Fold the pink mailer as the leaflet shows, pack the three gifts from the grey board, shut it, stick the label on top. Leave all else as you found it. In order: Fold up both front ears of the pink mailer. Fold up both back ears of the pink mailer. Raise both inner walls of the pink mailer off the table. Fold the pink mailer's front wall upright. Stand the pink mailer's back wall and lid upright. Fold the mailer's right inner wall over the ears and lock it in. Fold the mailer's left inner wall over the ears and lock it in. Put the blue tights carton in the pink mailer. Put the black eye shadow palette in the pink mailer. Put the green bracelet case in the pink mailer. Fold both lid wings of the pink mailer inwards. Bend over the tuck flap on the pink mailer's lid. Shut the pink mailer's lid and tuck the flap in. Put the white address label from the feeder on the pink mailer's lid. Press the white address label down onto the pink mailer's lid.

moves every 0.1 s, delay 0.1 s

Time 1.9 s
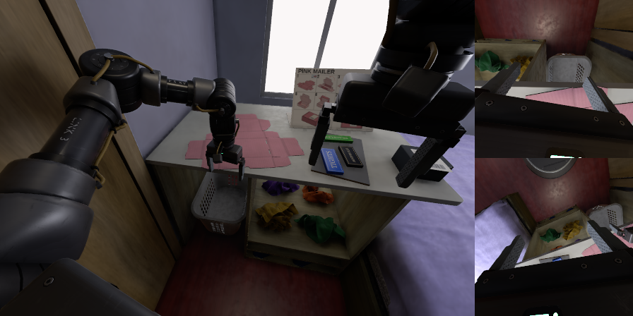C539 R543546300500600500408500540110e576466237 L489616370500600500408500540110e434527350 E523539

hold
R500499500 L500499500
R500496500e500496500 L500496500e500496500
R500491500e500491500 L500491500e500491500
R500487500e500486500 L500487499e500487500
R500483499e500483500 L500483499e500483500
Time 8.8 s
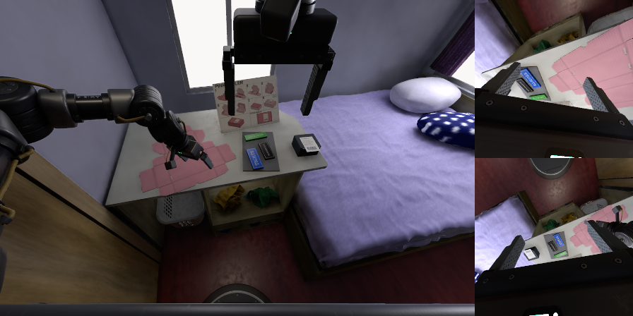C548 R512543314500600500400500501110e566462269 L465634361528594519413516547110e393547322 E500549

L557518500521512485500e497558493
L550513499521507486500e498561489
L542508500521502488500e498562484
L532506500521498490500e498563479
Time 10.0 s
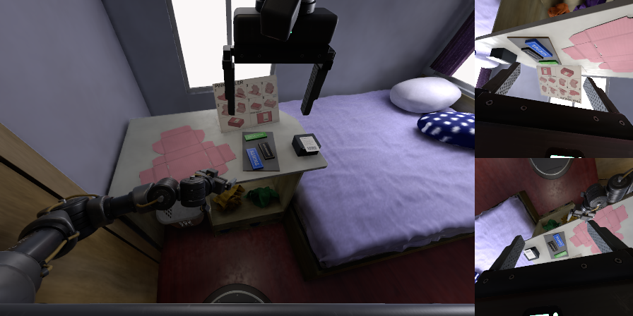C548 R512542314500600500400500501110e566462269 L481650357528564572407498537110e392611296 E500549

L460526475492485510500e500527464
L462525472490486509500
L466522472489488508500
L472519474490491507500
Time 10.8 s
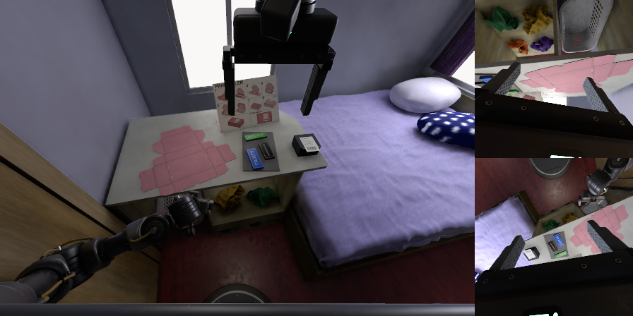C548 R512543314500600500400500501110e566462269 L457666339494581558402484512110e392628273 E500549

Le499500500
L500500500
hold
hold
hold
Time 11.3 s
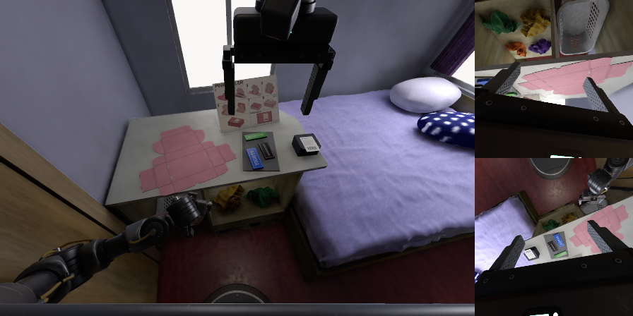C548 R512542314500600500400500501110e566462269 L456666338493582557402483512110e391628272 E500549

R500501500
R499504501499501501500
R497508502499502503500
R494512503498502505500
R493516504497503506500
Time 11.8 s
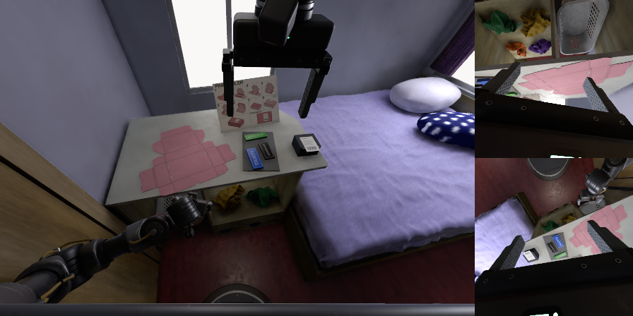C548 R511544314498600499400498502110e567463271 L456666338493582557402483512110e392628272 E500549

R491519505496504507500
R488522504495506509500
R485524503494508511500
R483526502492509513500
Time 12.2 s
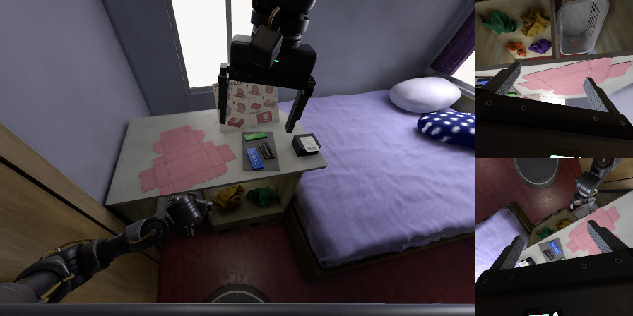C548 R507552316487599494401487509110e571468280 L456666338493582557402483512110e391628272 E500549

R482528501491511514500
R481528500489513515500
R479527499487515516500
R478525498485518518500e529548540
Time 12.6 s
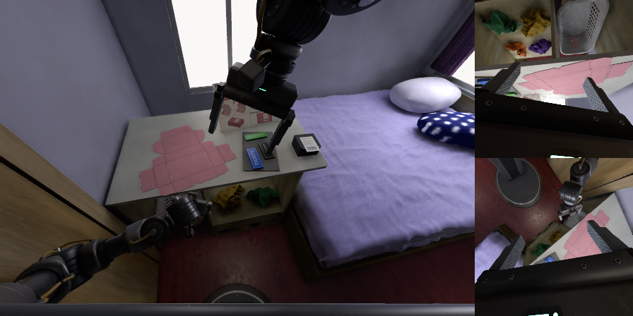C548 R499563316467593485408472527110e580479295 L456666338493582557402483512110e391628272 E500549

R478523498483520518500e531554538
R479521498481522518500e532559535
R481518499479524518500e531562530
R483516501476526518500e532565524
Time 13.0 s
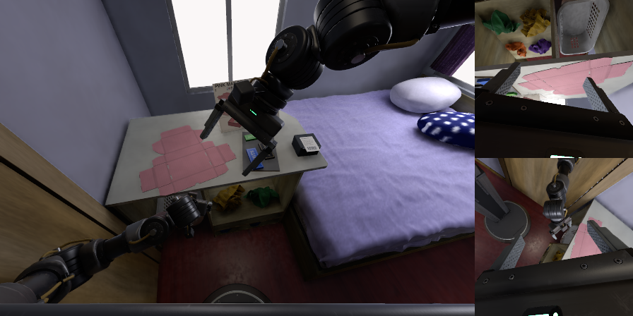C548 R490572316441577478429462559110e591499310 L456666338493582557402483512110e391628271 E500549

R486514503473528518500e532568518
R490512506471529517500e533569511
R495510509470529516500e533568504
R500512512469530516500e531569498
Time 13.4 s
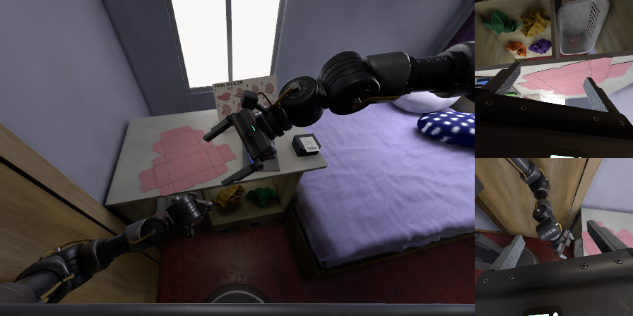C548 R485578317417552481466478591110e603525317 L456666338493582557402483512110e391628271 E500549

R505513514468530515500e530569492
R511514516467530514500e529563486
R516516517467529513500e527558481
R520518518466529513500e527555476
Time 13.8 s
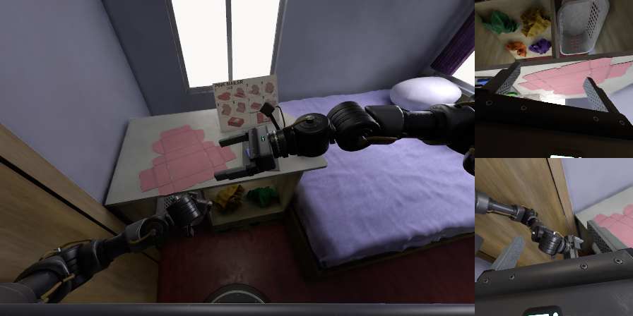C548 R488583323404530501507518598110e615551315 L456666338493582557402483512110e391629271 E500549

R524522518467528512500e525551473
R527524516469527511500e523544471
R529526514471526510500e522540469
R530526511473524510500e519534469 L500500500500499500500
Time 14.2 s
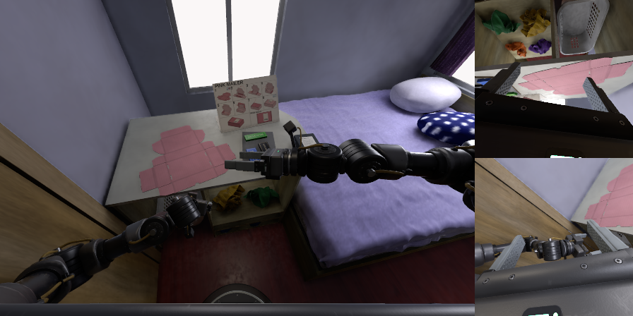C548 R498592330406520527534561572110e625571304 L456666338493582557402483512110e391628271 E500549

R530526509475522509500e517528470
R530526507476521508500e515524471
R528523504479519507500e513519474
R526522502482517506500e512515476
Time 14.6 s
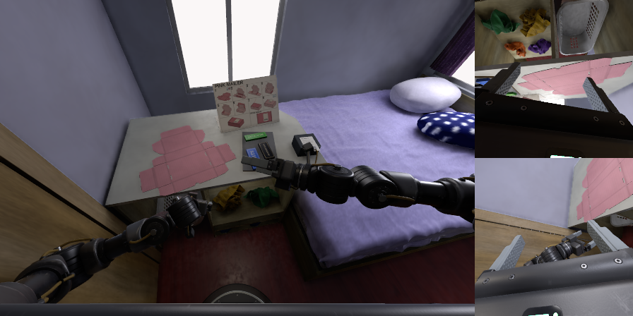C548 R510602333415522547541584534110e632583292 L456667338492582557402483511110e391628272 E500549

R523519501485514504500e510511479
R519516500488512504500
R516513500490509503500
R511510500493507502500
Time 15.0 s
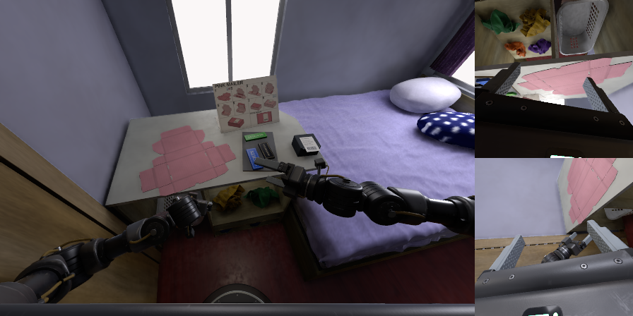C548 R519610334423527558539592509110e636588284 L456667338492582557402483511110e391628272 E500549

R506505500496504501500
hold
hold
R500500499
hold
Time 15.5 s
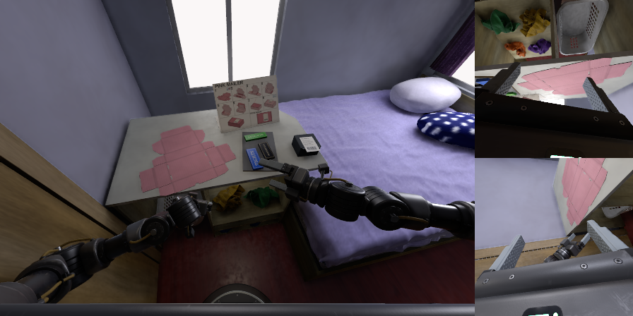C548 R521612334426529560538592502110e637589281 L456667338492582557402483511110e391628272 E500549

hold
R500500501
R499500504498502502500
R497501510495506504500e492513501
R495504517491512508500e486524502
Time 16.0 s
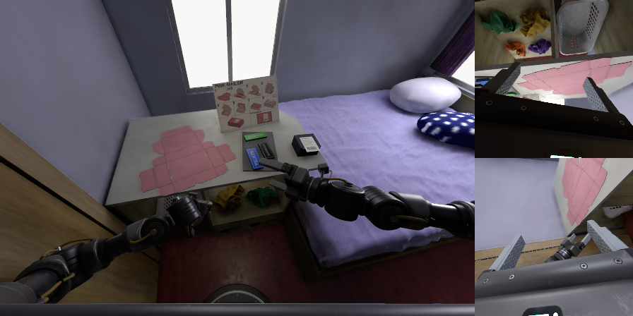C548 R521612334426529561537593500110e637589282 L456667338492582557402483511110e391628272 E500549

R494506523487517512500e479533501
R496509529483522517500e473540499
R500513532479528521500e467547494
R506521533474533524500e461553487
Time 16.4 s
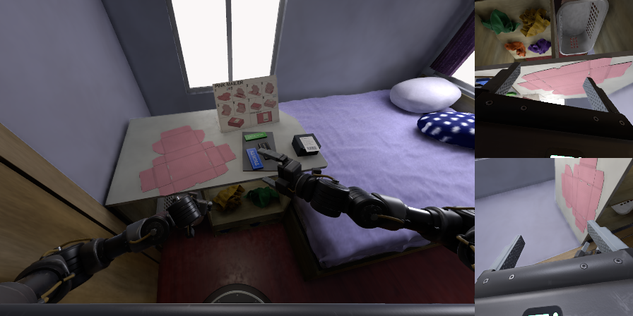C548 R519614344437529572516595475110e630600282 L456666338492582557402483511110e391628272 E500549

R514530530471538527500e455556479
R523541523468542530500e452557470
R530553512465545531500e449556462
R536563500463547530500e447551455
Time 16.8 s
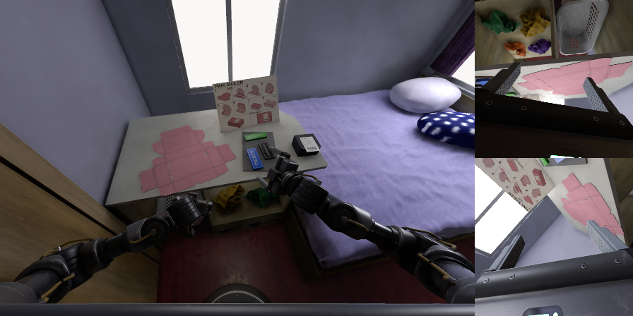C548 R525627355465543583460574445110e613621275 L456667338492582557402483511110e391628272 E500549

R538571485463547528500e448543452
R537573472464546525500e452534451
R533570461466542521500e459525456
R527561458470537516500e468516463
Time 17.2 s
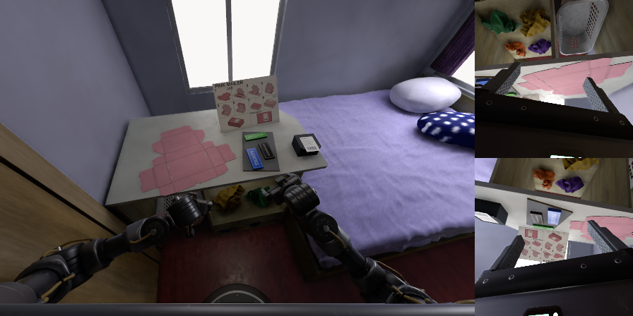C548 R539655348491573567410523463110e593639256 L456667338492582557402483511110e392628272 E500549

R520549460476529512500e477509471
R514535468482521507500e484505480
R507520479489512504500e491503488 L500500500
R503508492
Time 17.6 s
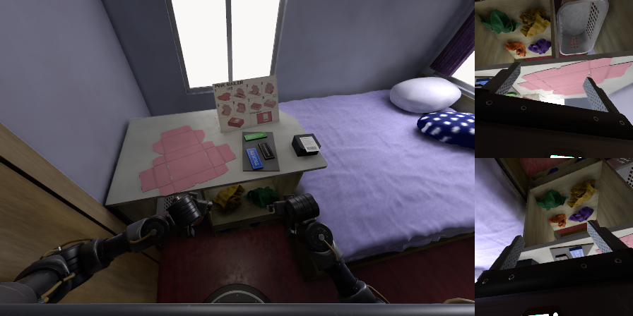C548 R546673333499590544400502494110e581644243 L456667338492582557402483511110e391628272 E500549

R501502498
R500500500500500500500
hold
R500499500500501500460 L500500500500500500460
R500500501500500501460 L502500499498502498460
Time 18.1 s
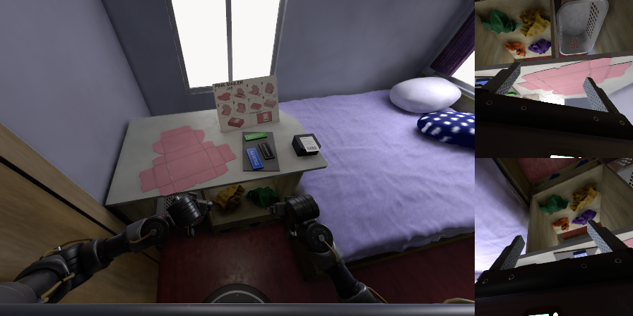C548 R547674332499591542400501497110e580644242 L456667338492582557402483511110e391628272 E500549

R500501501500500502460 L499503499494504495460
R500502499499499502460 L493506496491504492460
R500501499499499502460 L484510494488500492460
R501503500499500503460 L482513492486496492460
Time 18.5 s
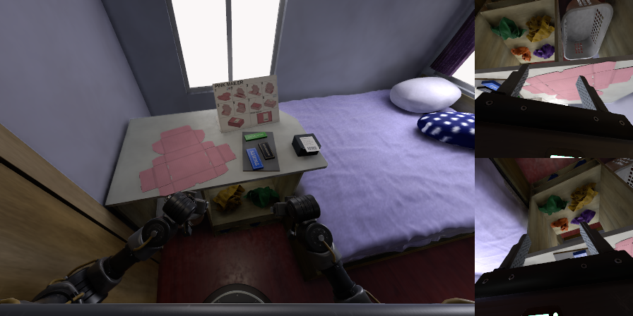C548 R547674332498591541400499497079e576645240 L456667337500586551402490516076e405639254 E500549

R501504501499501502460 L484515493485492493460
R501504502500502501460 L485515494486488494460
R500503501501502499464 L486512496491486497467
R499502500501502498500 L488509495498486500500
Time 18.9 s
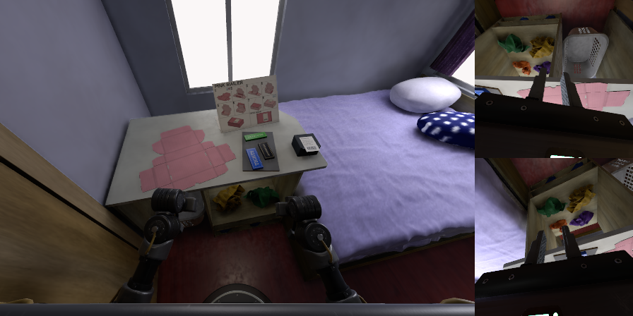C548 R547675332495591540400496497021e570645238 L449673335505594534400503507018e430645244 E500549

R500501500501502497500 L491507495506493503500
R500501500501503498500 L494505496511502504500
R500501499501502498500 L497503498510505503500
R500500500
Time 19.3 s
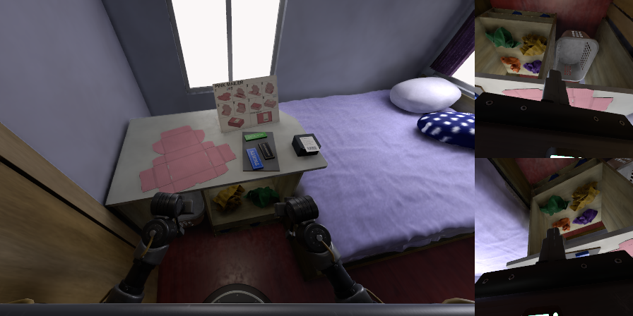C548 R547676332500591542400499501000e580644242 L446676333500593538400501498000e421645241 E500549

hold
hold
hold
L500500500 B502500500
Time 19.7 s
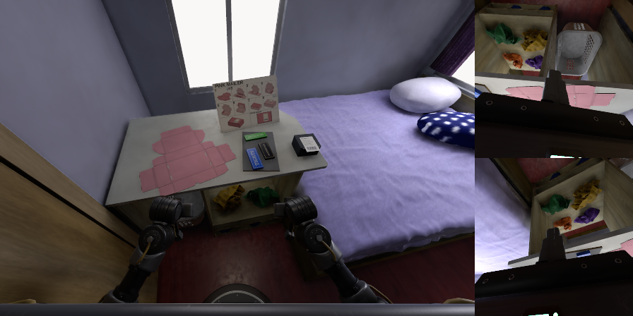C548 R547676332501591542400500501000e582643243 L445676333500591542400500500000e419645239 E500549

B510500502
B522500504
B535500507
B546500509
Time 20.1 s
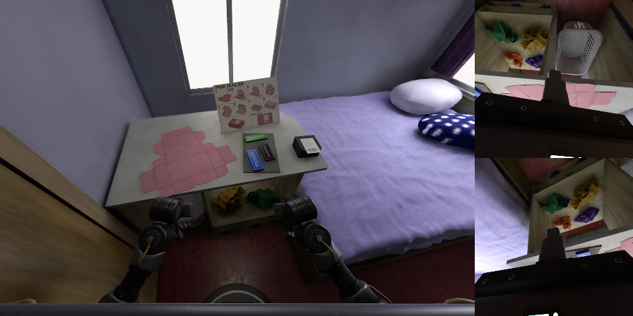C548 R547676333501590543400500501000e582644245 L445676334500590543400500500000e419645241 E500549

B555501511
B561501512
B564501512
B565501511
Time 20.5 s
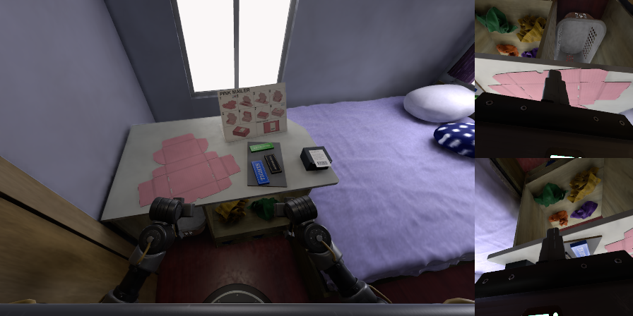C548 R547676333501591542400500501000e582643243 L445676333500591542400500500000e419645239 E500549

B562501511
B557501510
B548500509
B538500506
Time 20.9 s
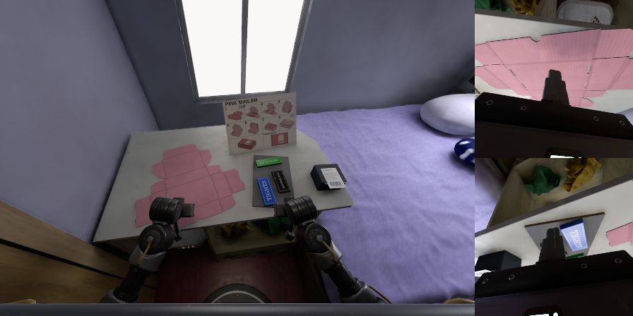C549 R547676332501591542400500501000e582643242 L445676333500591542400500500000e419644238 E500549

B526500505
B513500504
B503500507
B499500519
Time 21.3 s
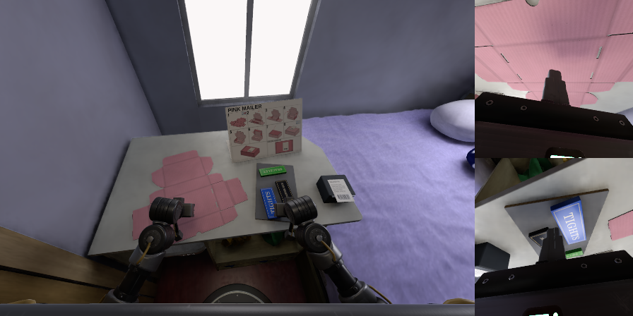C549 R547676332501591542400500501000e582643241 L445677332500591542400500500000e419644238 E500549

B499500537
L498500500 B500500553
R498501502 B500500563
B500500568
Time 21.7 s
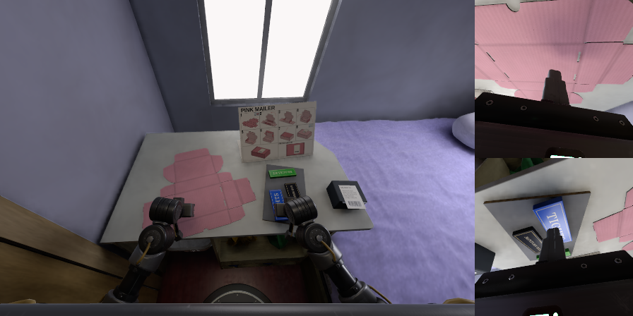C548 R547676333501591542400500501000e582644243 L445676333500591542400500500000e419645240 E500549

B500500567
L500499498 B500500562
B500500552
B500500538
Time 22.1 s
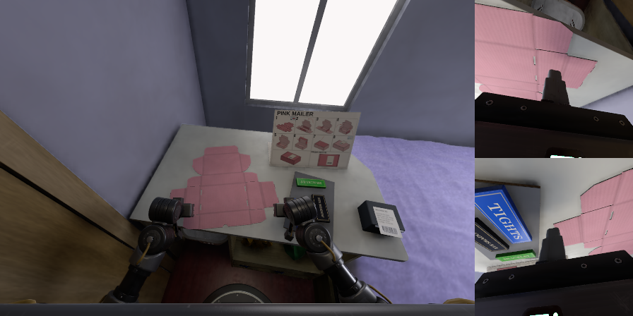C548 R547676332501591542400500501000e583643243 L445676333500591542400500500000e420645239 E500549

L501500501 B500500520
R501500500
R502500499 L502500500
hold
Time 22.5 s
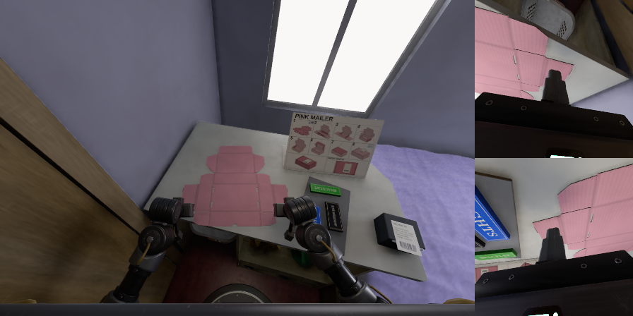C548 R547676332501591542400500501000e583643243 L445676333500591542400500500000e420645239 E500549

hold
hold
R500519502 L498519502
R501536503 L498536504
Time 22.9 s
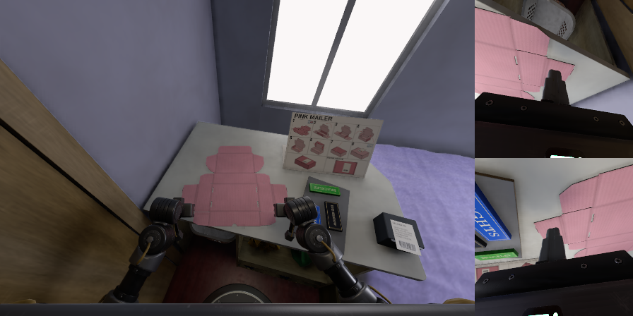C548 R547676332501591542400500501000e582643243 L446676333500591542400500500000e419645239 E500549

R501542503 L499542503
R500532503 L499532503
R499523502 L499522502
R498514500 L500514501
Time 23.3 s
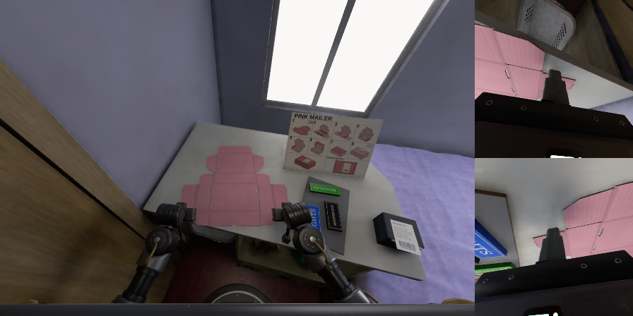C548 R547690334501591542400500501000e578644240 L445690334500591542400500500000e425645237 E500549

R499507500 L501507500
L501505500500501500500
hold
hold
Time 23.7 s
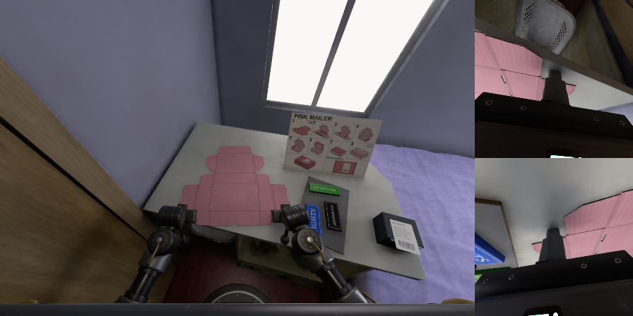C548 R547693335501590543400500502000e577645241 L445693336500590543400500500000e426645237 E500549

hold
R493503500 L508503500
R487502500 L513502500
R485502500 L514502500
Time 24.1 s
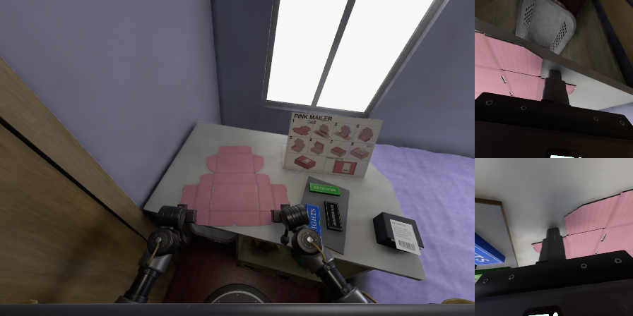C548 R547693335501590543400500502000e578645241 L445693335500590543400500501000e426645237 E500549

R489501501 L510501501
R494499501 L507499501
R496496501 L505496501
R496491500500499501500 L505491501
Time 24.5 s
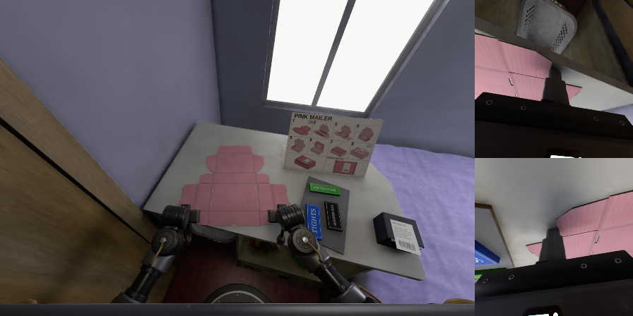C548 R543692334501591542400501502000e579644243 L448692335500591542400499501000e424645238 E500549

R495486499 L506486500
R492481500 L509481499
R489478500 L512478500
R487479501 L513480500
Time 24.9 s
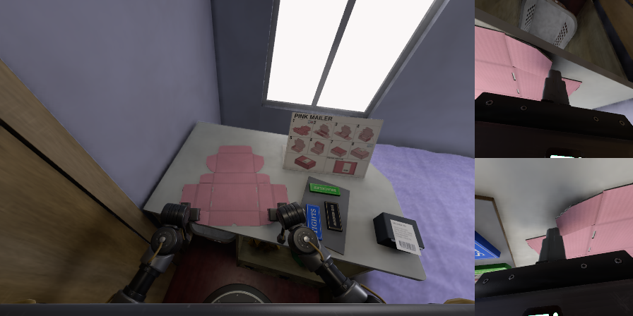C548 R543688334501591542400501501000e580644244 L449688335499591542400499501000e421645240 E500549

R489484500 L512485500
R500496501 L501496500
R513508500 L487508501
R523515500 L477515500
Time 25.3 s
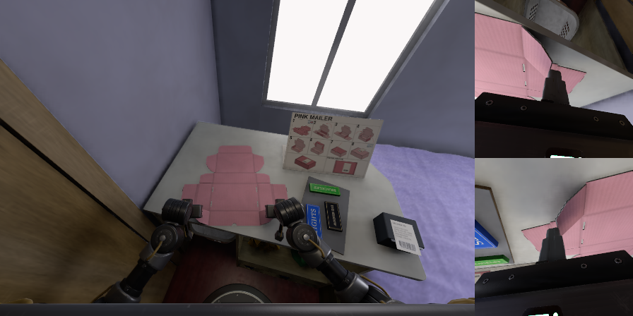C548 R540682334501591542400501501000e582643248 L452682335500591542400499501000e418644243 E500549

R525516499 L476516499
R515518499 L486518498
R502520500 L498520499
R487514501 L512514501
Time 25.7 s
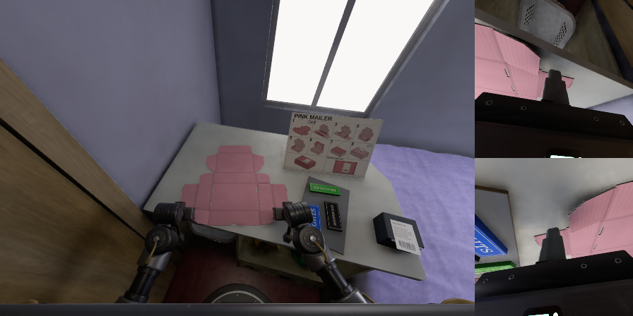C548 R548688334500591542400500501000e575645239 L444688335501591542400500501000e428646236 E500549

R479505501 L521505501
R482496500 L519496500
R489490499 L511490500
R487484499 L513484500
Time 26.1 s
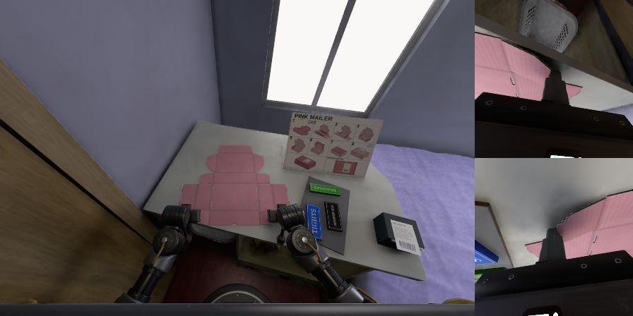C548 R543692334501591542400500501000e577644242 L449691335500591542400500501000e425645238 E500549

R482480500 L518481500
R475480500 L525480500
R471483500 L529484500
R469489500 L531489500
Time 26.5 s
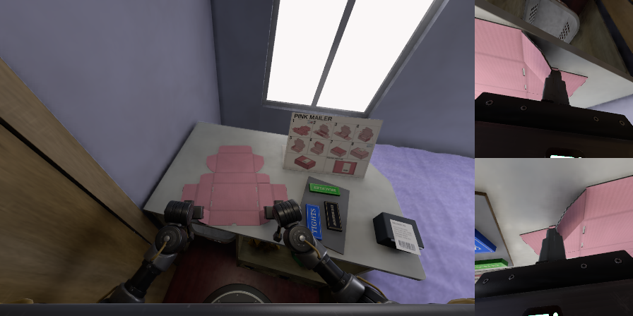C548 R538684335501590543400501501000e581643250 L454684335500591543400499501000e419644245 E500549

R471491502 L529490502
R471493501 L529493500
R471498499 L530498499
R472509499 L528509499
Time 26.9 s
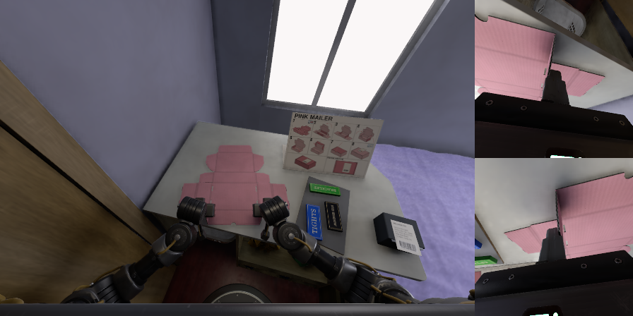C549 R526680334501591542400500501000e582640260 L466680334500591542400500501000e415641256 E500549

R475519499 L525518500
R482524499 L519523500
R489522500 L512522499
R495517499 L505517499
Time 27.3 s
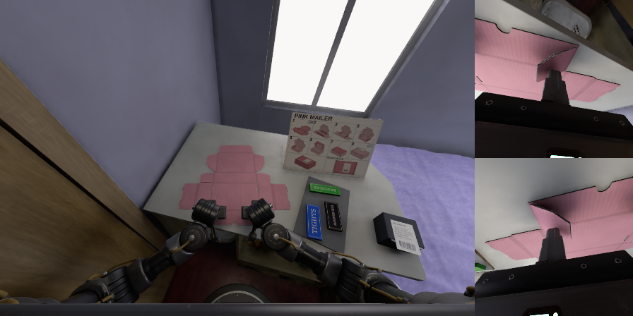C548 R516686334501591542400500501000e575641263 L475686335500591542400500501000e420642260 E500549

R500509499 L500509499
R511489500 L488489500
R523470500 L476470500
R533462501 L466463501
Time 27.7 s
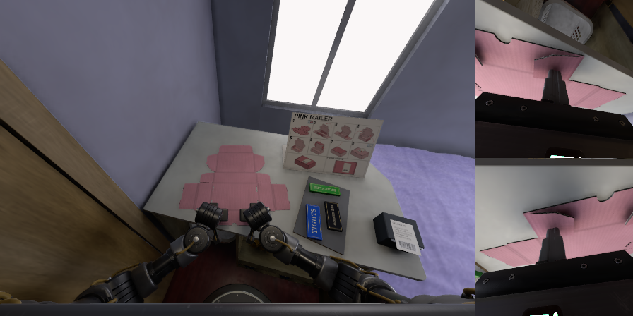C548 R516689334500591542400500501000e574641262 L475689334501591542400500501000e422642258 E500549

R538467502 L463467503
R541479514 L460479514
R541490528 L459490527
R537500540 L463501539
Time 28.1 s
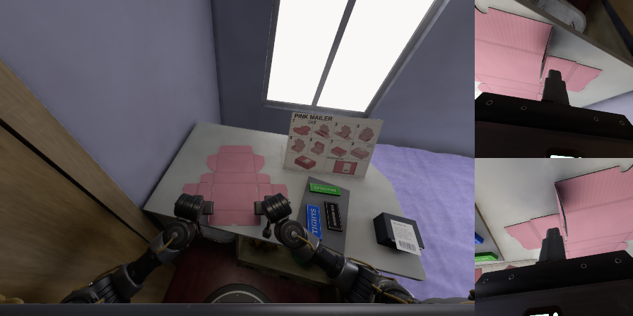C548 R530676336500591542400500501000e582641258 L461676337501591542400500501000e415642255 E500549

R532505546 L468505546
R523509550 L478509551
R516511553 L485511553
R509512554 L491513554
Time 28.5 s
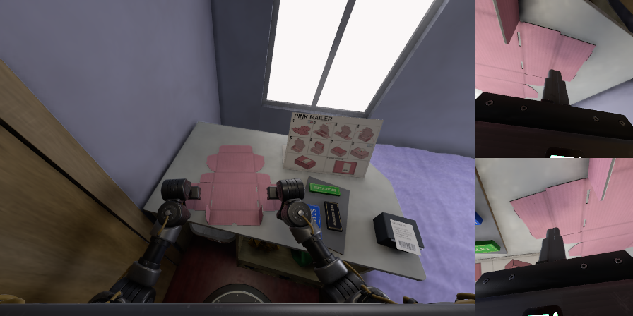C548 R543677353500591542400500501000e567643258 L448677353501591542400501501000e432643257 E500549

R506513554 L494514554
R505516554 L495517554
R504520551 L496520551
R502524538 L498524538
